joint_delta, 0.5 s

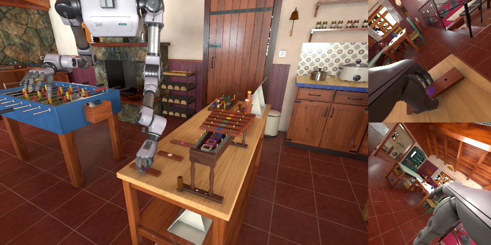R joints -43 6 139 0 -29 0, 330 -279 370, 50 -3 -87, 86 9 49, 96, tips 15 -12 123, 26 105 124, 5 106 125, -16 106 122, -40 102 103. L joints 6 -4 55 27 -32 -51, 430 169 17, 0 0 -100, -86 51 0, 39, tips 15 -20 124, 23 -74 125, 5 -74 125, -11 -40 66, -27 -37 60. Torso joints 711. Base. Camera 1228 326 574, -92 4 -38, 4 100 -1

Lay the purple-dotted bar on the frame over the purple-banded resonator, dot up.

Rt500500500r500500500 L502500496501502500489t500495500i500507500m500507500r500500500l500500500 B500500500
